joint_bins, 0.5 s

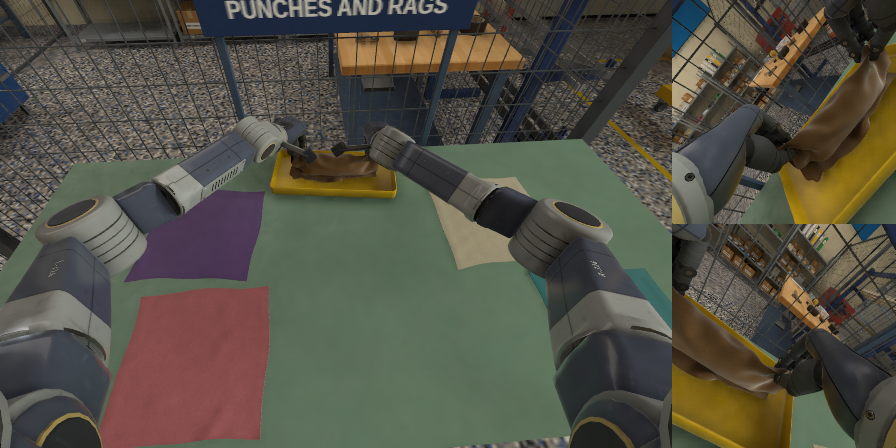R joints 16 70 -82 55 21 -44 58, 751 -92 933, 35 -2 -94, 94 4 35, 1, tips 15 36 124, 21 52 126, 4 51 126, -12 47 122, -28 49 109. L joints 20 72 -82 51 45 -31 22, 760 102 936, 36 1 -93, -87 37 -33, 0, tips 16 -36 124, 22 -52 126, 3 -49 126, -13 -47 122, -28 -49 109. Torso joints 598. Base. Head 0 52. Camera 112 0 1451, 61 0 -79, 0 -100 0

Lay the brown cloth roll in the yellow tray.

133 123 127 138 128 121 128 0 128 128 128 128 128 128 128 128 128 128 128 128 128 128 128 134 125 124 139 126 122 133 0 128 128 128 128 128 128 128 128 128 128 128 128 128 128 128 128 128 128 128 128 128
